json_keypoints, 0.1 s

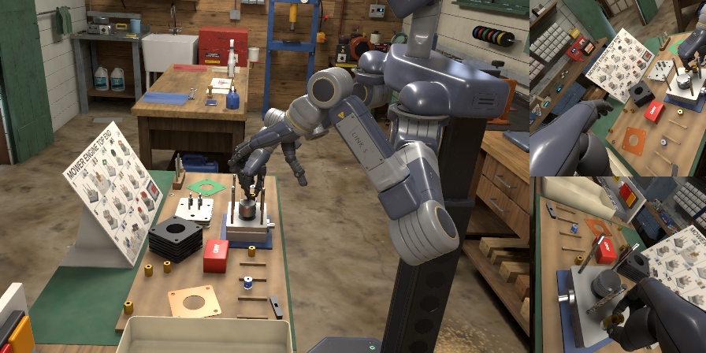R 430 -73 110, 0 0 -100, 71 70 0, 4, tips 15 34 124, 16 60 125, 7 45 63, -10 43 56, -22 42 51. L 403 297 338, 0 0 -100, -88 48 0, 96, tips 15 26 115, 21 -120 116, 4 -121 117, -13 -121 113, -29 -117 92. Base. Camera 456 1158 722, -4 -91 -41, -100 2 6
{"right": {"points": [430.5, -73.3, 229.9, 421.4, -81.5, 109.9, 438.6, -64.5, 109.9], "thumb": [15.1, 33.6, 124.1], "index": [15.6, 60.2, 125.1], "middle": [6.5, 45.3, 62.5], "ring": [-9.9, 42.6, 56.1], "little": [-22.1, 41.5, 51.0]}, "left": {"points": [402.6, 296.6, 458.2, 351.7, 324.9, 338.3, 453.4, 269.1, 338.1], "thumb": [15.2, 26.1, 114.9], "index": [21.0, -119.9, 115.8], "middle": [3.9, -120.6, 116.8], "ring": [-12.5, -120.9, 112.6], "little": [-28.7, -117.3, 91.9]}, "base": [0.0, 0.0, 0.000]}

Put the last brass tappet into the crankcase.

{"right": {"points": [427.5, -76.7, 224.5, 421.8, -81.5, 104.3, 436.0, -67.4, 104.7], "thumb": [16.3, 47.3, 119.9], "index": [17.6, 47.2, 120.6], "middle": [6.5, 45.3, 62.4], "ring": [-10.0, 42.4, 56.0], "little": [-21.5, 41.1, 51.4]}, "left": {"points": [402.5, 296.3, 458.2, 351.6, 324.7, 338.4, 453.3, 269.0, 338.1], "thumb": [15.2, 26.4, 115.1], "index": [20.9, -120.0, 115.9], "middle": [3.9, -120.8, 116.8], "ring": [-12.6, -120.9, 112.6], "little": [-28.6, -116.9, 92.4]}}
